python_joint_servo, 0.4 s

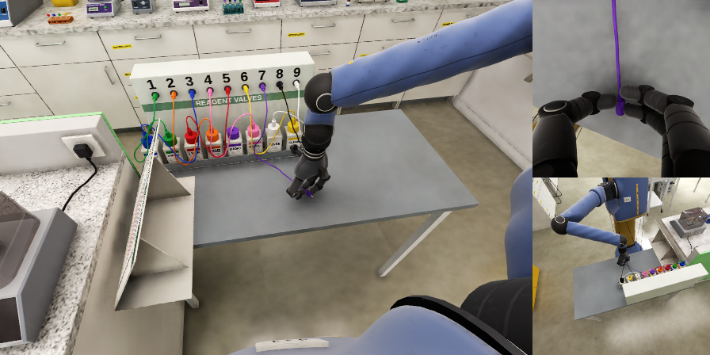R joints 103 49 -124 125 -66 -7 -129, 585 -278 830, 0 0 -100, 37 -93 0, 6, tips 0 -17 159, 15 7 161, -15 15 161. Torso joints 697. Base. Camera 131 -26 1508, 62 -16 -77, -25 -97 0
arm.servo_j([1.804, 0.855, -2.168, 2.189, -1.145, -0.117, -2.252])
arm.gripper.move(0.006)
arm.move_thumb(0.000, -0.017, 0.159)
arm.move_index(0.015, 0.007, 0.161)
arm.move_middle(-0.015, 0.015, 0.161)
torso.move(0.697)
base.move(0.000, 0.000, 0.000)

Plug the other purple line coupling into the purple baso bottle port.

arm.servo_j([1.844, 0.820, -2.137, 2.216, -1.184, -0.161, -2.163])
arm.gripper.move(0.000)
arm.move_thumb(0.000, -0.008, 0.154)
arm.move_index(0.015, -0.001, 0.156)
arm.move_middle(-0.015, 0.007, 0.157)
